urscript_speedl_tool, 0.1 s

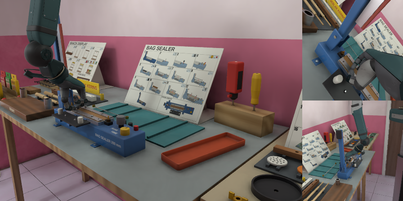R -258 269 861, 7 100 0, 53 -3 84, 0, tips 18 36 106, 19 55 108, 7 44 70. Base. Camera 1138, 0 26 96, 100 1 0

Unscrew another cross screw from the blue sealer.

speedl(in_tool([0.000, 0.000, 0.000, 0.00, 0.00, 0.00]), a=5)
rq_move(255)
set_thumb([-0.009, 0.014, 0.001])
set_index([0.000, 0.000, 0.000])
set_middle([0.000, 0.000, 0.000])
set_base([0.000, 0.000, 0.00])
